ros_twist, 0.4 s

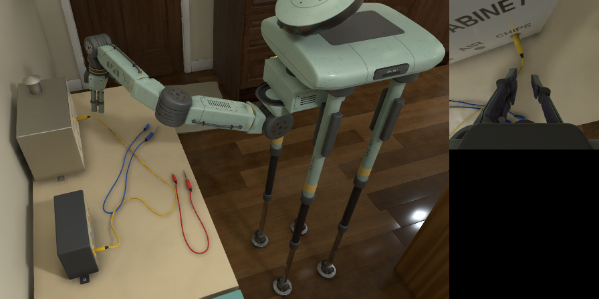R 769 -337 963, 17 -5 -98, -33 -94 -1, 28. Base. Camera 780 910 1859, -28 -67 -69, -93 36 3

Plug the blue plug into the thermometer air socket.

twist: {linear: {x: -0.098, y: 0.046, z: 0.010}, angular: {x: 0.04, y: 0.04, z: -1.36}}
gripper: {position: 0.028}
cmd_vel: {linear: {x: 0.000, y: 0.000}, angular: {z: 0.000}}
